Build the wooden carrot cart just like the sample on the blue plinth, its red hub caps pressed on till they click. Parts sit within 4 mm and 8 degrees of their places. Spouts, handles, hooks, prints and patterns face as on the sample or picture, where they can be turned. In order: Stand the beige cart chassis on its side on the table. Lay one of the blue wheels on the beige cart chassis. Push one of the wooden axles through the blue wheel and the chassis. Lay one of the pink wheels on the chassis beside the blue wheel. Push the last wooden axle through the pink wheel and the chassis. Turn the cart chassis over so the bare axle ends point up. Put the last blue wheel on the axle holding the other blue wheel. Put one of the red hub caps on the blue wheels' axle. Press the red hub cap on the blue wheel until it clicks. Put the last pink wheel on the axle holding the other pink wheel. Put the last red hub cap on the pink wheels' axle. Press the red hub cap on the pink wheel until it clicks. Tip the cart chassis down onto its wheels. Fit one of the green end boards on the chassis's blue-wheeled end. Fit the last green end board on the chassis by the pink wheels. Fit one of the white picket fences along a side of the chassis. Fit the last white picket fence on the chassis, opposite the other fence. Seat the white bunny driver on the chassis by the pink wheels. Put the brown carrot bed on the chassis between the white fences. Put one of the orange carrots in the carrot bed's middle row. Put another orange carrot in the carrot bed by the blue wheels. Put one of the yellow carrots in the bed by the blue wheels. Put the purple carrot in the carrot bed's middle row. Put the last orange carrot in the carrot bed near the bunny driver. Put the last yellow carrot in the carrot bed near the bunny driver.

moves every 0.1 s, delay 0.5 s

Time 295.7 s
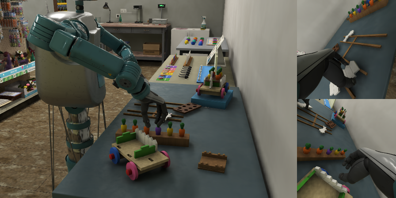C519 R508600495496600505585500553024t515527624i524567625m506567626e425524478 L494624634504600498423504563031t515485624i515423625m506456564e458572722

R527497543510514516500 L522480460492492486500
R524499545509513516500 L522480460492493486500e509513459
R523501545508513516500e541517522 L522481460493493486500e508510458
R524499546504513515500 L522481460493492486500e506508457
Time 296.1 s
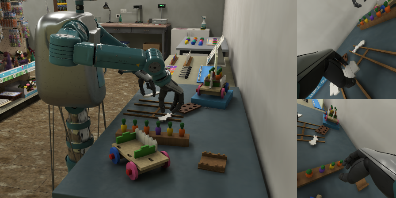C519 R521593510480596518591512540024t515527624i524567625m506567626e440539479 L503615618522597490419524554031t515485624i515423625m506456563e464579709

R524496546499511514500 L521481460492492486500e504506455
R523495547495508513500 L521481460492492486500e502504455
R523494548491507512500 L522481460492493486500e501501454
R522492548489506511500 L518484465494494488500e503496461
